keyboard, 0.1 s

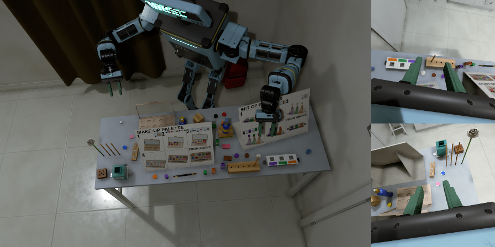R -484 1284 870, 10 69 -72, -99 1 -14, 40. L 302 1269 586, -3 79 -61, -100 0 5, 46. Base. Camera 1605, -6 89 46, 100 7 0

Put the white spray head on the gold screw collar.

R> a6 f23 w2 e1 L> d16 f14 w2 i1 q3
